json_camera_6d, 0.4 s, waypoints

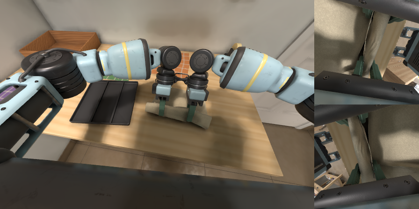R 129 45 452, -8 89 45, 15 -43 89, 34. L 20 28 465, -8 89 44, -16 42 -89, 18. Base. Head 5 55. Camera 429, 0 -57 -82
{"right": {"position": [0.129, 0.045, 0.452], "rotation": [-0.985, -0.141, 0.102, 0.154, -0.431, 0.889], "gripper": 0.034}, "left": {"position": [0.020, 0.028, 0.465], "rotation": [0.984, 0.143, -0.107, -0.159, 0.425, -0.891], "gripper": 0.018}, "base": [0.000, 0.000, 0.000], "head": [0.087, 0.961]}

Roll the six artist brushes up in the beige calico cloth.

{"right": {"position": [0.127, 0.048, 0.443], "rotation": [-0.985, -0.140, 0.100, 0.130, -0.230, 0.965], "gripper": 0.032}, "left": {"position": [0.018, 0.032, 0.457], "rotation": [0.984, 0.139, -0.109, -0.139, 0.230, -0.963], "gripper": 0.015}, "base": [0.000, 0.000, 0.000], "head": [0.087, 0.960]}
